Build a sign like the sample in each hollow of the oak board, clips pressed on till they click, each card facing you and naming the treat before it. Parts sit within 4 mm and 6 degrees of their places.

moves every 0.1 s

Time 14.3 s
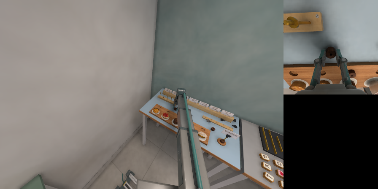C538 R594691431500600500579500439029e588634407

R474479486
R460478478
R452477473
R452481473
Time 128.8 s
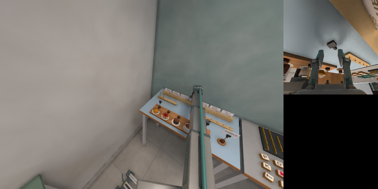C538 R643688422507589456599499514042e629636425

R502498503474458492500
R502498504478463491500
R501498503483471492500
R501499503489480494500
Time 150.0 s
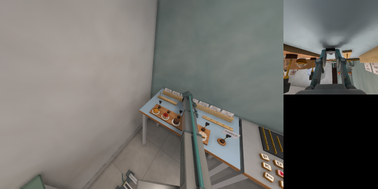C538 R640692408541571443581500559025e608649416

R473479523513512508500
R457480536520518512500
R445480547527523514500
R437478555532527515500
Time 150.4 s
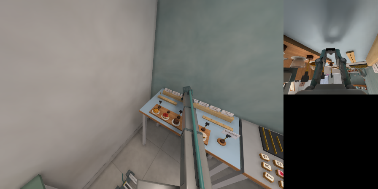C538 R627686419523586455590499543025e607637420

R433477558535529513500
R432476561537530511500
R431475561538530509500
R432475561539530506500
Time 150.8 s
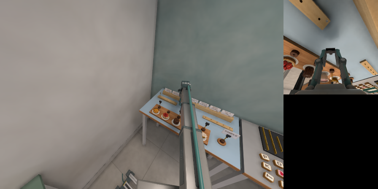C538 R606678437503599487599498513025e599624421

R432475561539530503500
R433475562539529499500
R433474562539529496500
R434474561539529493500
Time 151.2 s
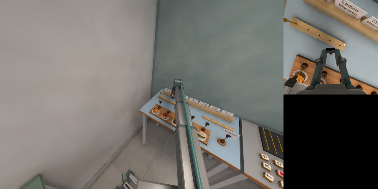C538 R586671456506596526598499481025e581618417

R435474560538529490500
R436474559537529487500
R438476556534527485500
R446487549529523486500
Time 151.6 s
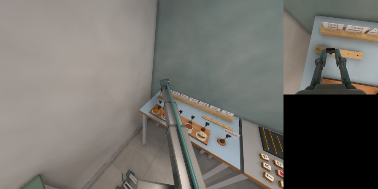C538 R567663473531579553587499451025e553619417

R456501539523518487500
R471514526516512491500
R483522515509507494500
R492518507
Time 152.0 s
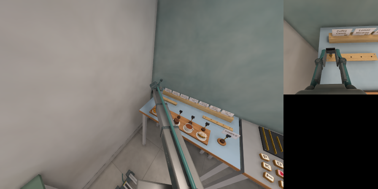C538 R557667482546565561580500440025e534628422

hold
hold
R500501500
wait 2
R501506499
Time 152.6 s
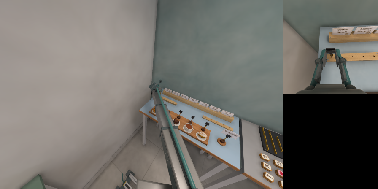C538 R557669482547565561579500439025e533632423

R501511498
R501515498
R501516499
R501515500
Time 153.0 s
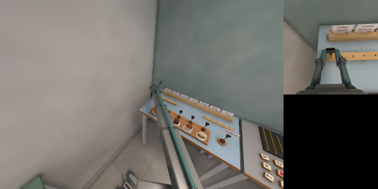C538 R557672482547564561579500439025e533635422

R501514500
R501512501
R501514501
hold
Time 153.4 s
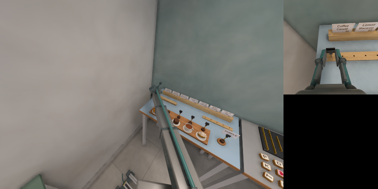C539 R556674482547563561579500439025e531637423

R501514502
hold
hold
R501507501
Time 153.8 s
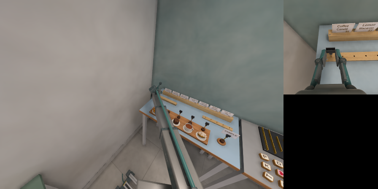C538 R557675482547562562580500439025e533638423

R500500500
R500490500
R500480499
R501470495
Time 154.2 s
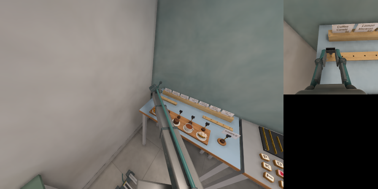C538 R557671481547565561579500439025e533635422

R502468486
R506477471
R509486455
R512494439
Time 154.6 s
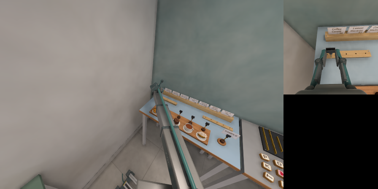C538 R559664472546565561579500439025e534628415

R514498428
R515500421
R516500418
R516501418
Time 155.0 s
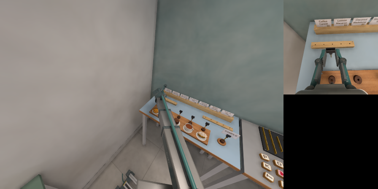C538 R563664452546564561580500439025e539628392

R516501419
R515501423
R514500429
R511500442
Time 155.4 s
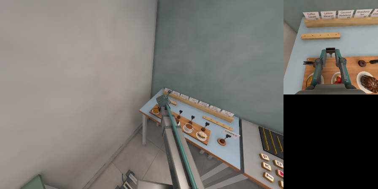C538 R568664427546564561580500439025e543628368

R508500458
R505500475
hold
hold
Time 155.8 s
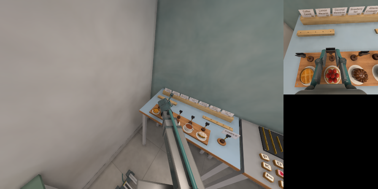C538 R571664417546565561579500439025e545628357

R500500499
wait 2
R500507499
R500513498
R500517498
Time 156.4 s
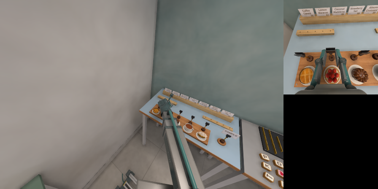C538 R571666416547565561579500439025e545629357

R500517498
R500516499
R500514500
R500511500
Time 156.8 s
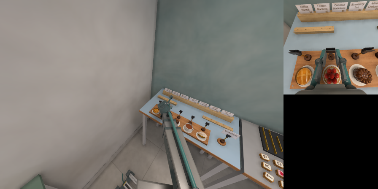C538 R571671416547564561579500439025e545633356

hold
hold
hold
R500501500500500501513
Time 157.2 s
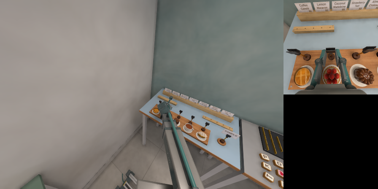C538 R571672416547564561579500439025e545634356

hold
hold
hold
R500494500
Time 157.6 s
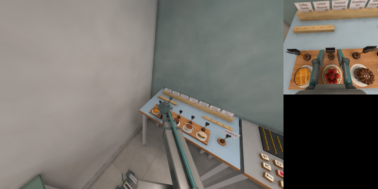C538 R571672416546565561579501439038e545634356

R500485500
R502478502499499500482
R505476505498496501500
R514479513495489503500
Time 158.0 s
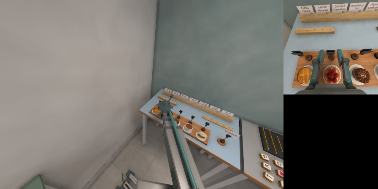C538 R571667416545565561580500440034e546630357

R525482524490480506500
R537485534486471507500
R545487542482464508500
R551489547480459507500
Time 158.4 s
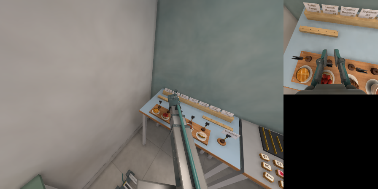C538 R580662425525576560592499461020e563621366

R554491550477455505500
R557494552476453503500
R559499553475452499500
R560503553474452496500
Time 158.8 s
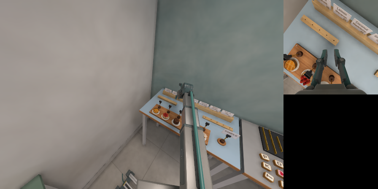C538 R595661439500589546600499502020e592612392

R561508552475452493500
R561512551476453490500
R559515549478455488500
R553516544482459487500
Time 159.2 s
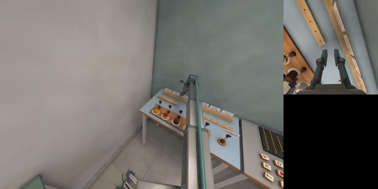C538 R616664457491598515583499556020e613610425

R541515535486468489500
R529512524491477491500
R516507514
R508503507498494497500
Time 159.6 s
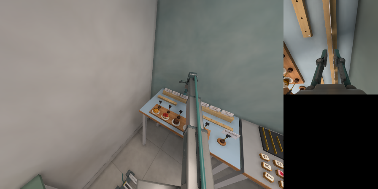C538 R627668466499600501563500578020e619613442

hold
hold
R500500500
hold
R500503499
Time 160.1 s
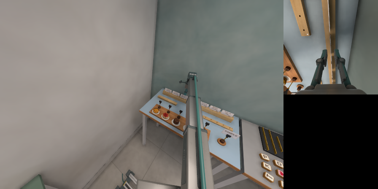C538 R628668467500600500561500579020e620613443

R500510499
R500518499
R500524499
R500523500
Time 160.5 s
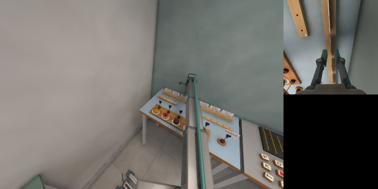C538 R628673466500600500561500579020e620616443

R500516500
R500508500500500500480
hold
hold
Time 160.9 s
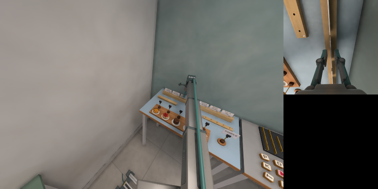C538 R628676466500600500561500579019e620620443

hold
hold
hold
hold
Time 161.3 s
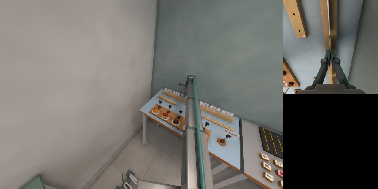C538 R628676466500600500561500579000e620620443

hold
R500496500
R500486500
R500471498
